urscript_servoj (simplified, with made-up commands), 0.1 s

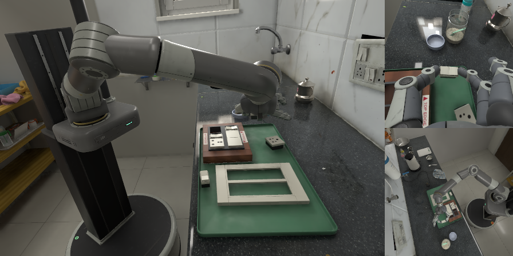R joints 23 61 62 83 -20 69 -25, 600 347 91, -28 71 -64, 90 42 7, 40, tips 0 -33 176, 30 98 175, 0 31 178, -30 108 170. Torso joints 685. Base. Camera 864 -397 444, -54 70 -46, 82 57 -9
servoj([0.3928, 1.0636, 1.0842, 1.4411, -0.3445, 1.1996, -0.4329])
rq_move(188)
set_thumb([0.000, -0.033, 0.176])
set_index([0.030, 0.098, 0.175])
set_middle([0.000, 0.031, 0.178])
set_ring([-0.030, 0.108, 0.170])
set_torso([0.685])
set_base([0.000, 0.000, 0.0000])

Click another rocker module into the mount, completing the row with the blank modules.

servoj([0.4914, 1.0467, 1.1261, 1.5509, -0.3638, 1.2250, -0.4886])
rq_move(213)
set_thumb([0.000, -0.016, 0.171])
set_index([0.030, 0.096, 0.176])
set_middle([0.000, 0.004, 0.169])
set_ring([-0.030, 0.109, 0.170])
